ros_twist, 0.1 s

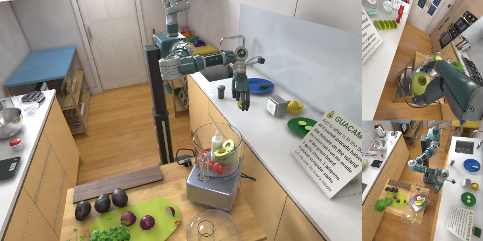R 198 -610 313, 4 -2 -100, -39 -92 1, 75, tips 15 2 125, 24 91 126, 7 92 125, -10 42 56, -22 41 51. Base. Camera -342 -1436 886, 22 80 -56, 95 -31 -7

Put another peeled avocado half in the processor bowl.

twist: {linear: {x: -0.199, y: -0.219, z: 0.038}, angular: {x: 0.01, y: 0.11, z: -0.53}}
gripper: {position: 0.060}
thumb: {thumb_x: 0.000, thumb_y: 0.000, thumb_z: 0.000}
index: {index_x: 0.000, index_y: 0.000, index_z: 0.000}
middle: {middle_x: 0.000, middle_y: 0.000, middle_z: 0.000}
ring: {ring_x: 0.000, ring_y: 0.000, ring_z: 0.000}
little: {little_x: 0.000, little_y: 0.000, little_z: 0.000}
cmd_vel: {linear: {x: 0.000, y: 0.000}, angular: {z: 0.00}}
